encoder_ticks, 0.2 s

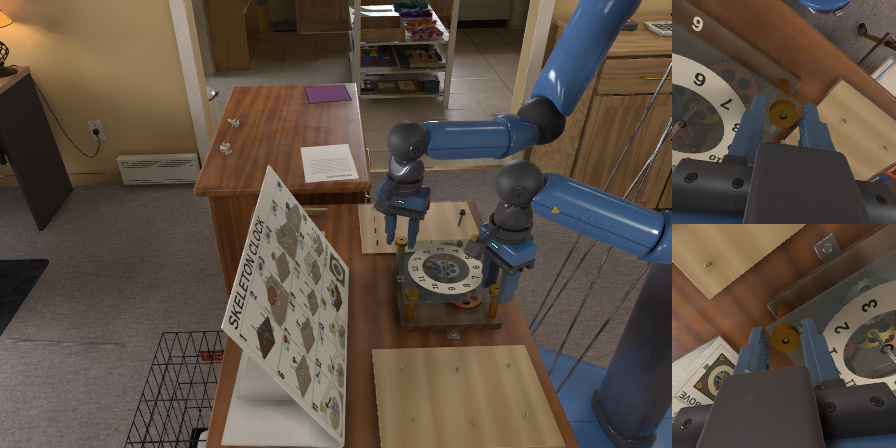R joints -24 18 84 0 -102 137, 506 -30 93, 0 0 -100, -92 40 0, 35. L joints -18 -11 118 0 -107 -138, 350 128 93, 0 0 -100, -41 91 0, 35. Torso joints 759. Base. Camera 644 834 752, 0 -81 -58, -100 2 -2
1780,2251,3002,2049,892,3608,35,1844,1927,3386,2049,830,483,35,759,0,0,2048

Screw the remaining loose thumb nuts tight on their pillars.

1779,2251,3000,2049,892,3290,35,1843,1926,3387,2050,830,803,35,759,0,0,2048
